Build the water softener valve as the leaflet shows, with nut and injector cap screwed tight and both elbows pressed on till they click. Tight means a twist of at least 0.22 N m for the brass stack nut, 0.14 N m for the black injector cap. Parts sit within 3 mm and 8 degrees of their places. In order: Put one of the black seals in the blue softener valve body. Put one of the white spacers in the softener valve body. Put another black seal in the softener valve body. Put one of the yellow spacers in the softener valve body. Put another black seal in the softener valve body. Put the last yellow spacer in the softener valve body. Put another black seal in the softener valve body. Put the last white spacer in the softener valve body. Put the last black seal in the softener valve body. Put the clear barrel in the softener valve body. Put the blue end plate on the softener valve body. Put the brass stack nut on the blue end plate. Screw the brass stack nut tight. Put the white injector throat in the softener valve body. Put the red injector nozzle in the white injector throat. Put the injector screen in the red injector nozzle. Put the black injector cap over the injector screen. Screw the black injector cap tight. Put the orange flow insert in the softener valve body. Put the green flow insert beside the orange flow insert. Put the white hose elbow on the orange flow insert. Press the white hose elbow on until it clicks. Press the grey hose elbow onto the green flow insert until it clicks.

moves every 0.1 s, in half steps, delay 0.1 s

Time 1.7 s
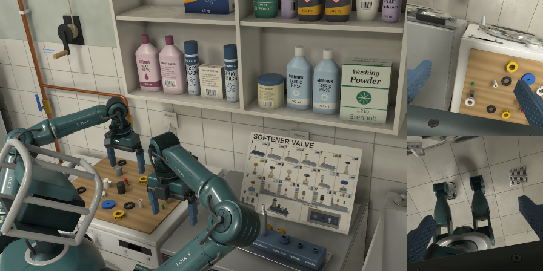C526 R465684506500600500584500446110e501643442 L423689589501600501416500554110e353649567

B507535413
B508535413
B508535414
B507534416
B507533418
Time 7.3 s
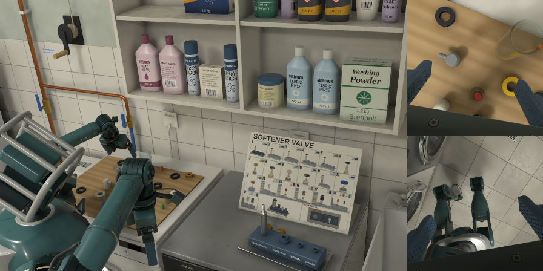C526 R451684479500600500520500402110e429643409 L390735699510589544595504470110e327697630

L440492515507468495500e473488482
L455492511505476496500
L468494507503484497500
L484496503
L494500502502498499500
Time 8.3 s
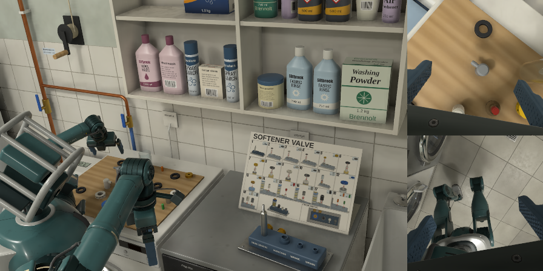C526 R451684479500600500520500402110e429643409 L377733703504586550600500493110e320696625

L510528560504512501460
L513534574506514498463
L514540582506514498500
L513540585508512497500
L511538579508512497500
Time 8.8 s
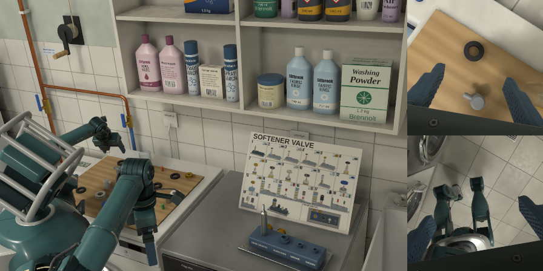C526 R451684479500600500520500402110e429643409 L380741720510584553598500482073e328696630

L509536567506510500500
L507532550504508501500
L506526536504506499500
L503516520
hold
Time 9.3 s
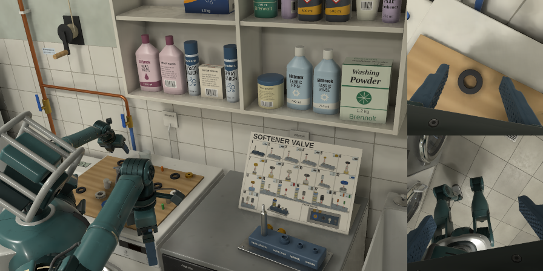C526 R451684479500600500520500402110e429643409 L382750734515582555597499475068e340697636

hold
hold
L500520500
L500540500
L500548500
L497546499501498502500e512508504
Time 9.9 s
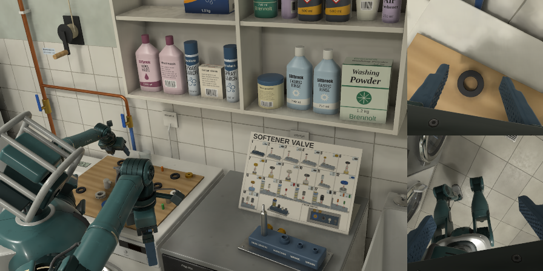C526 R451684479500600500520500402110e429643409 L383754734515582555597499474068e342697637

L497540499e510508503
L502532499500500500500
hold
L500506500
hold
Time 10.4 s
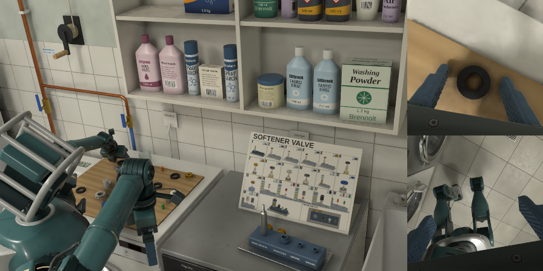C526 R451684479500600500520500402110e429643409 L383763734514582556597500475068e344698638

L498500501500500500468
hold
hold
hold
hold
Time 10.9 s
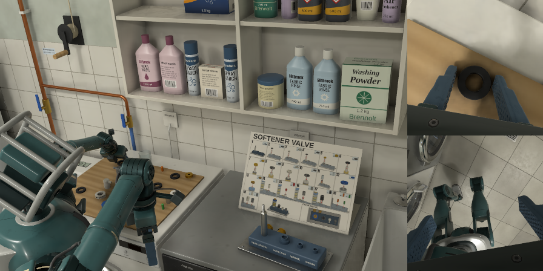C526 R451684479500600500520500402110e429643409 L382763734514582556597500475045e344698638

hold
hold
hold
L502468499500500500496
L502436499
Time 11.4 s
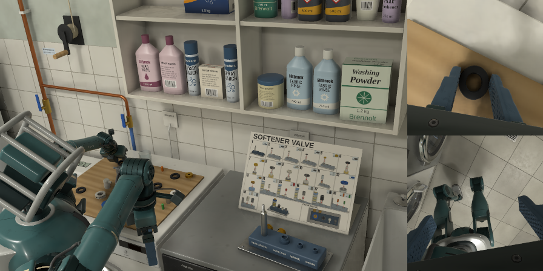C526 R451684479500600500520500402110e429643409 L382763734514582556597500475038e344698638

L499412498
L504410494
L527422474500506500500
L554438447500512500500e475504490
L570454427500514500500
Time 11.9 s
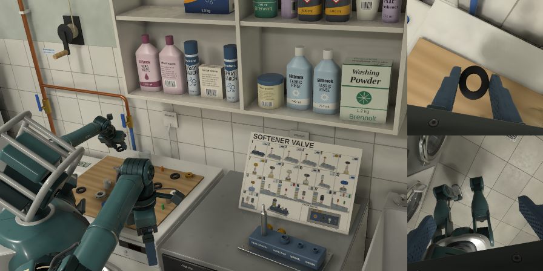C526 R451684479500600500520500402110e429643409 L386742730516582555596500472038e339697636

L577464418500516500500
L580472415498518501500
L580476415498518501500
L582480414497516499500e502504499
L583482411499516498500
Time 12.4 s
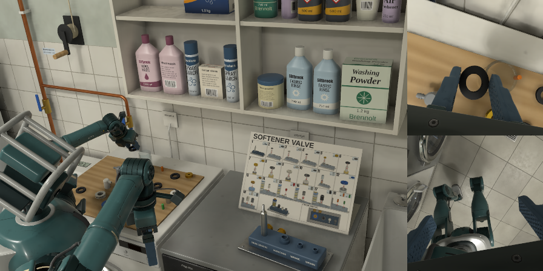C526 R451684479500600500520500402110e429643409 L405733710523582553591501459038e334696634

L583482411499518498500
L581482412498518501500
L580482415498518501500
L582484414498518501500
L581484412500518500500
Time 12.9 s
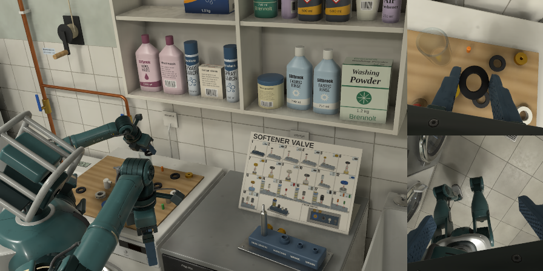C526 R451684479500600500520500402110e429643409 L426728687531582549584500446038e339696636

L580484413500518500500
L580484415500516500500
L580486415498516501500
L580486413498518501500
L580484413500518500500
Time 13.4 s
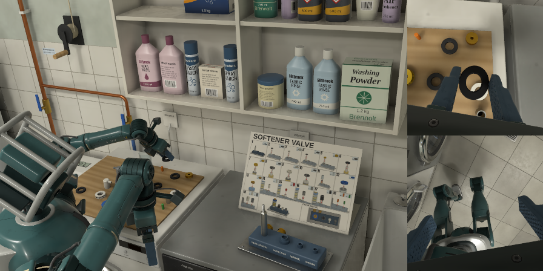C526 R451684479500600500520500402110e429643409 L448724665538582543575500434038e352694640

L580486413499516498500
L581486412500518500500e579488502
L580486413500518500500e582482497
L580486415500516500500e583482494
L580488413499516498500e585488489
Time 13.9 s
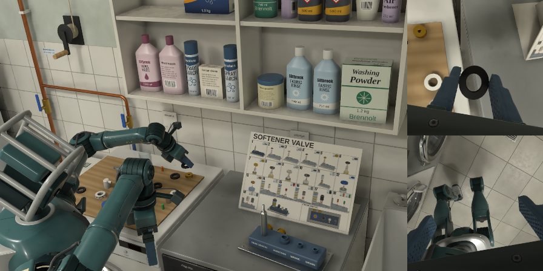C526 R451685479500600500519500402110e429643409 L468720642544582537564501423038e371692641

L580488413500518500500
L580488413500518500500
L580488413500518500500
L579488411499518498500
L580488413499516498500
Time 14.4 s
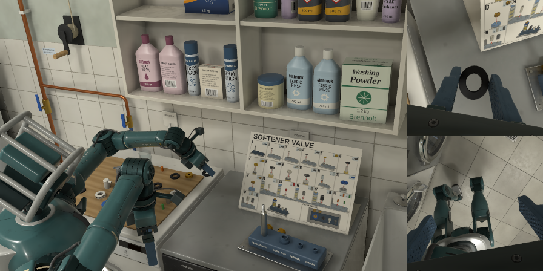C526 R451684479500600500520500402110e429643409 L489717619549582529551501414038e395689636

L580488413499516498500
L580490413500518500500
L580490413500518500500e579482441
L580490413499518498500
L580490413499516498500
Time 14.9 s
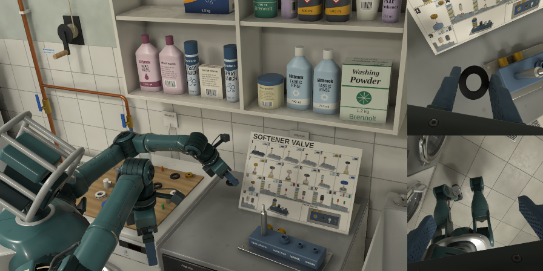C526 R451684479500600500520500402110e429643409 L510714596552582521537500407038e416686624

L578492413499516498500
L573494419502516499500
L564496429501514497500
L547506447499510498500
L530514466499508498500
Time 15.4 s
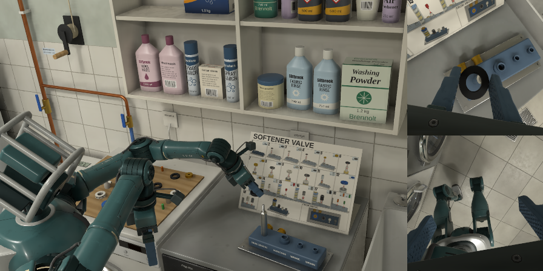C526 R451684479500600500520500402110e429643409 L529713576555582514525500403038e433684605

L514512486
L505506496
hold
hold
L501514502
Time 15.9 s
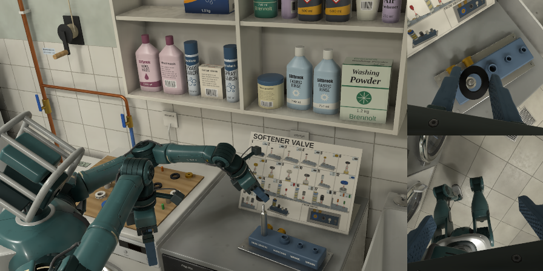C526 R451684479500600500520500402110e429643409 L531715573556582513522500402038e436685600

L503530501
L503540501
L502538499
L500536500
L500532500
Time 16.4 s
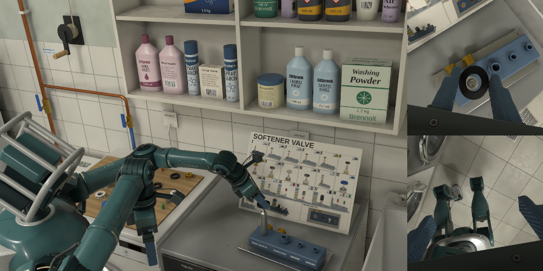C526 R451684479500600500520500402110e429643409 L532723573556582513522500402038e436688601

L500520500
hold
hold
L500500500
L500502500
L500508500
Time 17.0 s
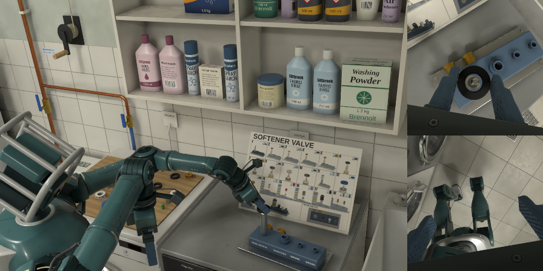C526 R451684479500600500520500402110e429643409 L532726573556582513522500402042e436690601

L500516500499498498500
L500524500
L500528500
L500538500
L500548500
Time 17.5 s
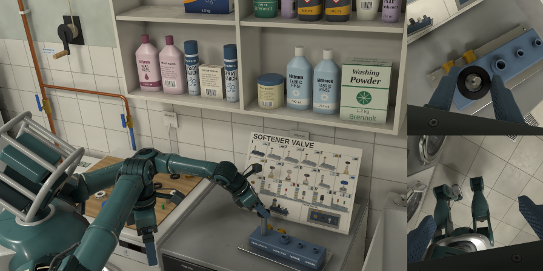C526 R451684479500600500520500402110e429643409 L532731573557581513523499403042e435693602

L500554500
L500556500500500500490
L500556500
L500554500
L500546500
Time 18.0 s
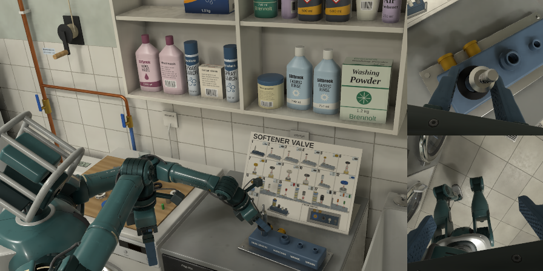C526 R451684479500600500520500402110e429643409 L532746573556582513523500403042e435699602

L500536500
L500520500
L500510500500500500514
hold
hold
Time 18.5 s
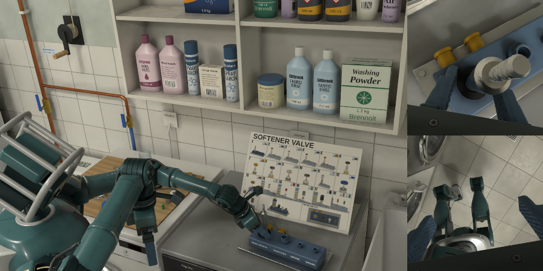C526 R451684479500600500520500402110e429643409 L532752573556581513523500403051e435703602

hold
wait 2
L470492504500496500511
L439484513500492500500
L414480528500486500500e454480569
L406484541500480500500
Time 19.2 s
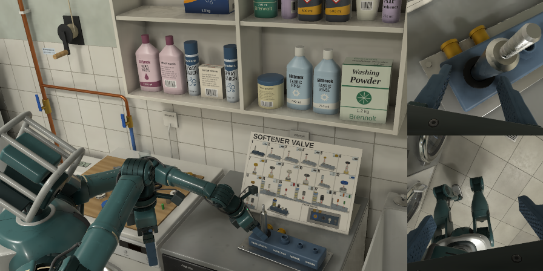C526 R451684479500600500520500402110e429643409 L526751574556581515526500403066e432702607

L401488552501476502500
L399490557501472502500
L400492560501472502500
L401494562500472500500
L402494564498470501500
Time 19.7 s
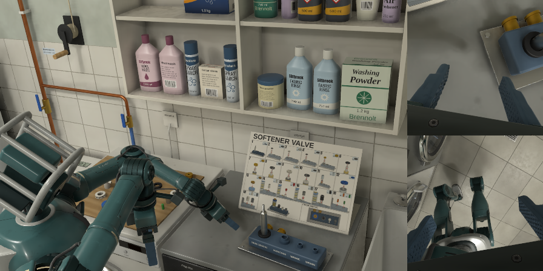C526 R451684479500600500520500402110e429643409 L501747586552581526545500411067e418699623

L402494564498468501500
L404496565501468502500
L404498565501470502500e428492536
L402498566501470502500e423490533
L400496567501468502500e418490531
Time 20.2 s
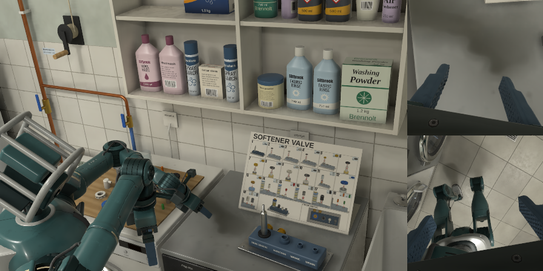C526 R451684479500600500520500402110e429643409 L477746603543581538567499426067e399698635

L402498564500468500500
L404498563500468500500
L402500564501468502500
L402500566501468502500
L402500564500470500500
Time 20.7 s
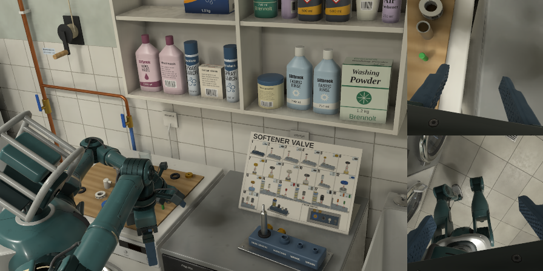C526 R451684479500600500520500402110e429643409 L451746619531581549585499447067e376697641

L402500564500470500500
L403500562500468500500
L403500562501468502500
L402500560501468502500
L400502560500468500500e400494467
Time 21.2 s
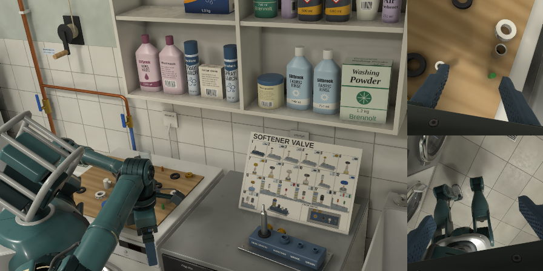C526 R451684479500600500520500402110e429643409 L425746636517582555596499473067e349694639

L400502560500468500500e401496460
L402502560500468500500e413496456
L400502560501468502500e422492453
L400504558501468502500e423492451
L399504557500470500500e433492447
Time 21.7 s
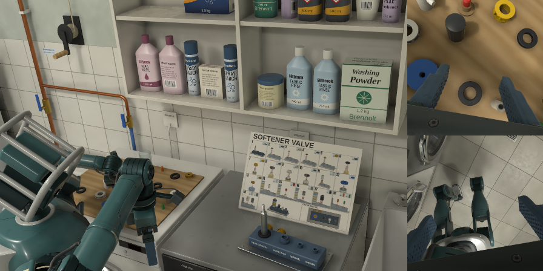C526 R451684479500600500520500402110e429643409 L400746651500582558600499501067e325693629

L403504555500470500500e445494452
L412506550500472500500e453496457
L422506542500476500500
L437506533500480500500
L453508523501484502500
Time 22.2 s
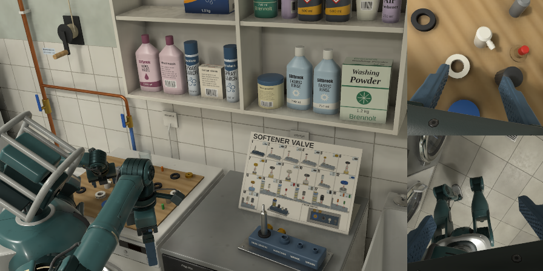C526 R451684479500600500520500402110e429643409 L375748665486582556597499526067e311691616

L473506514
hold
L500500500500500500500
hold
hold
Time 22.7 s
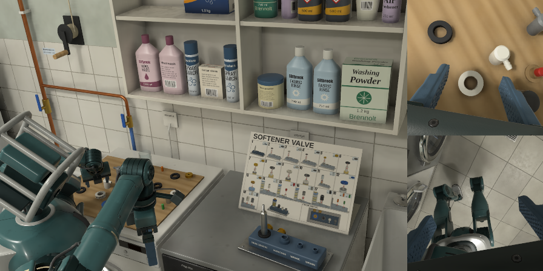C526 R451684479500600500520500402110e429643409 L369749668481582554594500533067e309691614

hold
L500520500
L500542500
L500552500
L500550500e508510510
L498542501e507512508
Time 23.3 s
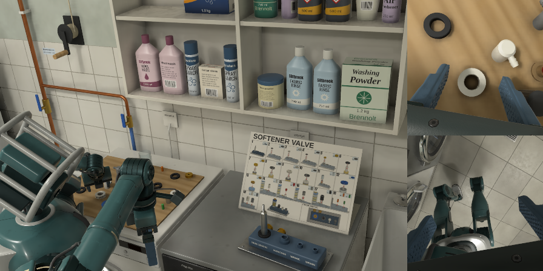C526 R451684479500600500520500402110e429643409 L369756668481582555594500533067e310691616

L500532500
L500518500
hold
hold
L499500498500500500469
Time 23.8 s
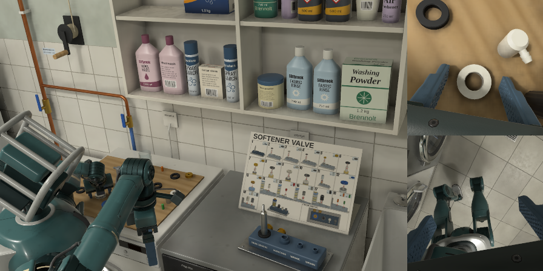C526 R451684479500600500520500402110e429643409 L369763668481582555594499533067e312692617

hold
hold
hold
hold
hold
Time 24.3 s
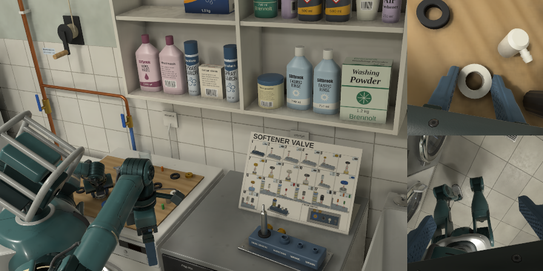C526 R451684479500600500520500402110e429643409 L369763668481582555594499533043e312692617

hold
L500500500500500500492
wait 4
L508472497500502500500
L518444491500504500500
L548436475500514500500
L577446458500522500500e523502524
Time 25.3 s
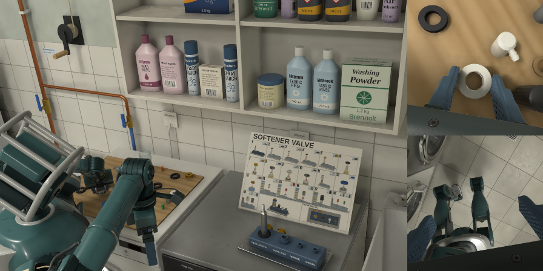C526 R451684479500600500520500402110e429643409 L371755667483582555595499531042e311691617

L596456447500528500500e539512537
L602460445500530500500
L601464443500530500500
L601468443500530500500
L603472443500530500500
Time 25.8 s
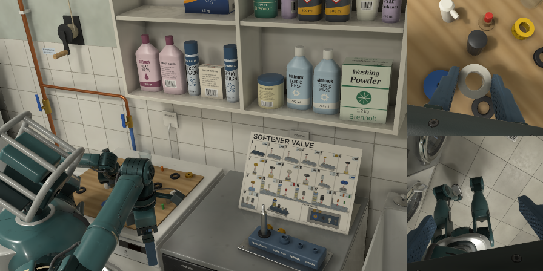C526 R451684479500600500520500402110e429643409 L396744653497582558600500506042e321693626

L605472442500530500500
L603474443500530500500
L604474440500530500500
L604476440497530499500
L605476442497530499500
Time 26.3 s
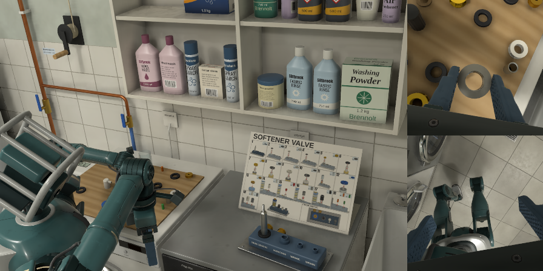C526 R451684479500600500520500402110e429643409 L423737638512582557598500479042e346694638

L604476440500532500500
L604476440500532500500
Re499500498 L604478440500532500500e603492498
L602478439499530498500
L603478438501530497500
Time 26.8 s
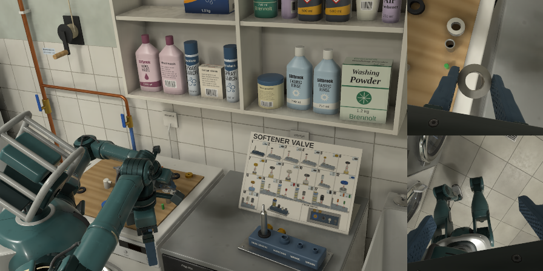C526 R451684479500600500520500402110e429643409 L451731622527582550588500452042e375695641

L603478438499532498500
L603478438500532500500
L603478438499532498500
L603480438499532498500e579488464
L603482438499530498500e577484458
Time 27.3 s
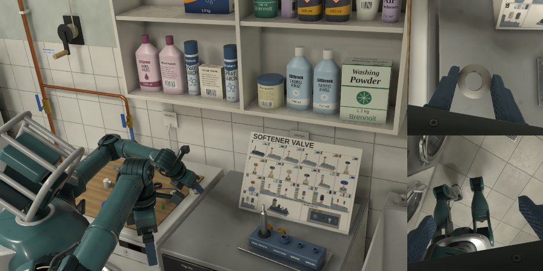C526 R451684479500600500520500402110e429643409 L477725606540582541572500430042e399692635

L603480438499530498500
L603482438499532498500
L603482438499532498500
L603482436501532497500
L603482436501532497500
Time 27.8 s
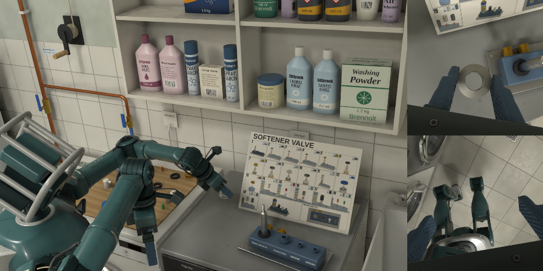C526 R451684479500600500520500402110e429643409 L504721590549582528550500413042e418690623

L602484439499532498504
L595486443499528498500
L584490449499526498500
L563502463501520497500
L541512477501512497500
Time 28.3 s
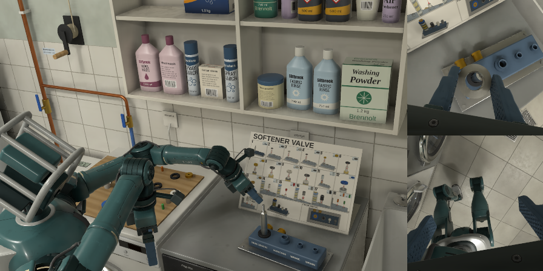C526 R451684479500600500520500402110e429643409 L528717574555582515526500403041e433688605

L520512491499506498500
hold
hold
hold
hold
L501520502
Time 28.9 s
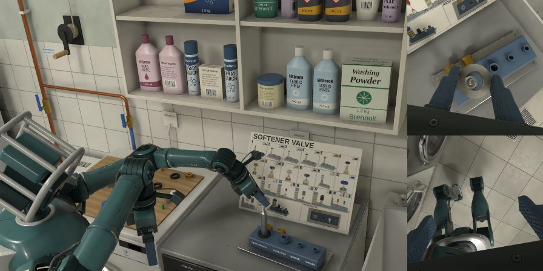C526 R451684479500600500520500402110e429643409 L532719572556582513522500403041e436689601

L501538502
L501542502
L500532500
L497526499
L500524500
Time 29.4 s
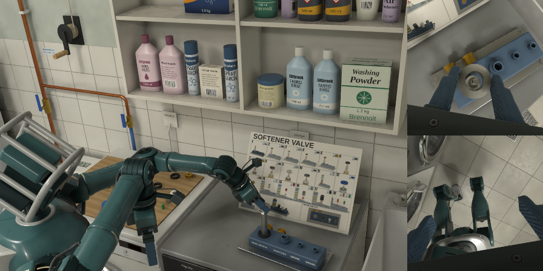C526 R451684479500600500520500402110e429643409 L532726573556582513522500403041e436693602

L500530500
L500542500
L500552500
L500556500
L500558500
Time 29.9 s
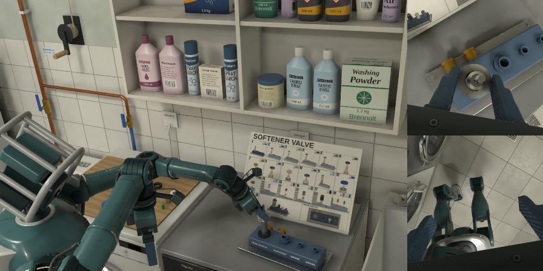C526 R451684479500600500520500402110e429643409 L532736573556582513522500403041e435697602

L500556500
L500548500
L500536500
L500522500
L500510500500500500514
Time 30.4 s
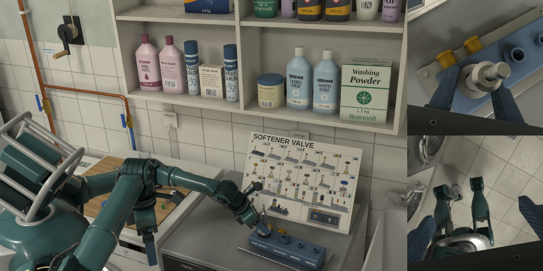C526 R451684479500600500520500402110e429643409 L532749573556582513522500403041e435703602

hold
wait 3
L500500500
hold
hold
L479478495
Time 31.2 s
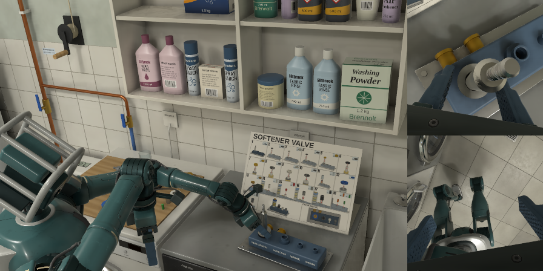C526 R451684479500600500520500402110e429643409 L532750573556582513522500403055e435704602

L456456494500498500513
L432452511500490500500e471468550
L418468531501482502500e459478559
L405484550501474502500e449490565
L400492560500468500500e442496565
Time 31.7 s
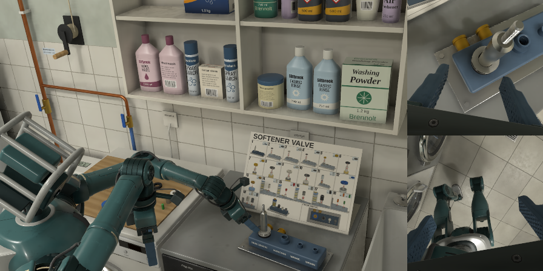C526 R451684479500600500520500402110e429643409 L519742575555582517529500404068e429699611

L396500566500466500500e439498562
L396502566499466503500e439494555
L397502568501466502500e434498553
L397500570501464502500e431500550
L397504568501464502500e432498543
